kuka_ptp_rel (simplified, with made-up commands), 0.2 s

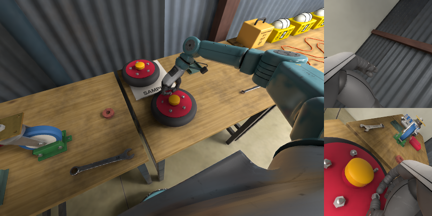R joints 73 47 -76 72 112 -70 -78, 513 -252 55, 0 0 -100, -5 100 0, 4, tips 18 33 106, 18 61 108, 6 43 73. L joints 32 99 20 133 34 -80 145, 434 438 631, 100 -9 2, -8 -96 -26, 96, tips 15 12 123, 21 -106 124, 4 -106 125. Torso joints 308. Base. Head -25 54. Camera 134 -31 534, 53 -25 -81, -42 -91 0

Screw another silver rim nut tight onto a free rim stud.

R: PTP_REL {A1 3.46, A2 -8.93, A3 -2.43, A4 -13.47, A5 0.30, A6 -14.94, A7 -21.73}
R: GRIP(2.9)
R: SET_thumb({thumb_x -0.3, thumb_y 2.2, thumb_z 0.9})
R: SET_index({index_x 0.0, index_y -2.0, index_z 0.0})
L: PTP_REL {A1 -0.01, A2 0.06, A3 0.03, A4 0.06, A5 0.04, A6 -0.05, A7 0.06}
